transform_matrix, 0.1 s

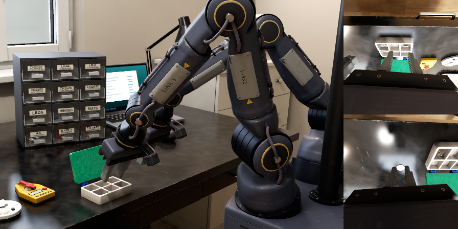R 443 202 66, 34 4 -94, -12 99 0, 19. L 387 369 79, 50 -5 -87, 9 100 0, 36. Camera -430 1077 516, 64 -73 -25, -74 -67 4
right matrix: -0.931 -0.125 0.342 0.443 -0.119 0.992 0.039 0.202 -0.345 -0.005 -0.939 0.066; gripper: 0.019
left matrix: -0.863 0.094 0.497 0.387 0.079 0.996 -0.051 0.369 -0.499 -0.004 -0.866 0.079; gripper: 0.036

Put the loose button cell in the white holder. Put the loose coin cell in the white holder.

right matrix: -0.923 -0.185 0.337 0.437 -0.172 0.983 0.067 0.252 -0.344 0.003 -0.939 0.066; gripper: 0.013
left matrix: -0.867 -0.028 0.498 0.365 -0.027 1.000 0.009 0.415 -0.498 -0.005 -0.867 0.091; gripper: 0.044
